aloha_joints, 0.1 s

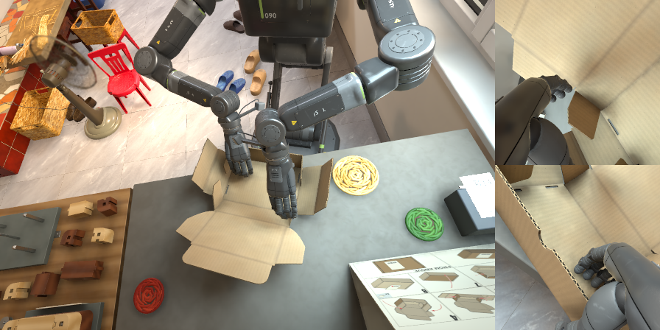R joints 62 38 -86 111 32 -62 57, 449 -72 17, -1 -1 -100, 91 42 -1, 67, tips 15 6 124, 21 88 125, 3 87 125, -12 81 121, -28 84 109. L joints 94 18 -104 81 63 -80 62, 560 97 108, -20 31 -93, -98 -1 21, 96, tips 15 24 116, 21 -118 117, 4 -118 118, -13 -119 114, -28 -115 94. Torso joints 271. Base. Camera 832 176 802, -41 -27 -87, -26 95 -17
[1.638, 0.306, -1.818, 1.408, 1.094, -1.389, 1.082, 1.00, 0.015, 0.024, 0.116, 0.021, -0.118, 0.117, 0.004, -0.118, 0.118, -0.013, -0.119, 0.114, -0.028, -0.115, 0.094, 1.086, 0.668, -1.495, 1.939, 0.554, -1.088, 0.997, 0.70, 0.015, 0.006, 0.124, 0.021, 0.088, 0.125, 0.003, 0.087, 0.125, -0.012, 0.081, 0.121, -0.028, 0.084, 0.109, 0.271, 0.000, 0.000, 0.000]

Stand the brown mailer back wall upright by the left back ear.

[1.615, 0.308, -1.827, 1.417, 1.071, -1.378, 1.102, 0.99, 0.016, 0.025, 0.116, 0.021, -0.117, 0.117, 0.005, -0.118, 0.118, -0.013, -0.119, 0.114, -0.028, -0.115, 0.093, 1.085, 0.663, -1.502, 1.926, 0.575, -1.091, 0.988, 0.68, 0.015, 0.006, 0.124, 0.021, 0.087, 0.126, 0.004, 0.086, 0.125, -0.012, 0.081, 0.121, -0.028, 0.084, 0.109, 0.271, 0.000, 0.000, 0.000]
